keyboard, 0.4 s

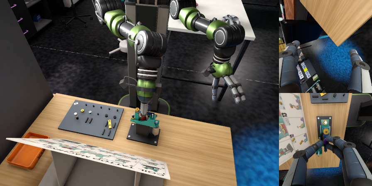R 25 509 410, 1 100 5, 15 -5 99, 6, tips 0 -14 146, 12 10 147, -12 7 147. L 343 525 480, 20 72 -66, -21 70 69, 126, tips 0 75 145, 12 -74 147, -12 -74 147. Base. Camera 1533, 1 72 69, 100 -1 0

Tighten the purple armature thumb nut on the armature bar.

R> a1 w1 e16 x6 thumb 0 14 -5 index 0 -6 -4 middle 0 -7 -4
